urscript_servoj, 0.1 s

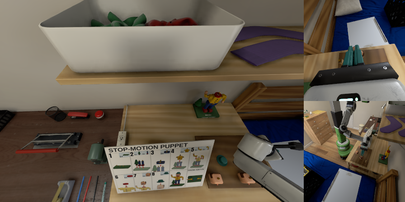R joints 69 66 -126 102 5 -96 -55, 807 -281 147, 34 -78 -53, -92 -40 0, 7. Torso joints 554. Base. Head 20 53. Camera 512 220 667, 57 21 -80, 34 -94 0
servoj([1.2018, 1.1463, -2.1937, 1.7871, 0.0897, -1.6826, -0.9566])
rq_move(236)
set_torso([0.554])
set_base([0.000, 0.000, 0.0000])
set_head([0.3464, 0.9221])

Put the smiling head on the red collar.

servoj([1.2182, 1.2045, -2.2343, 1.8567, 0.0414, -1.5859, -1.0054])
rq_move(254)
set_base([0.000, 0.000, 0.0001])
set_head([0.3443, 0.9206])
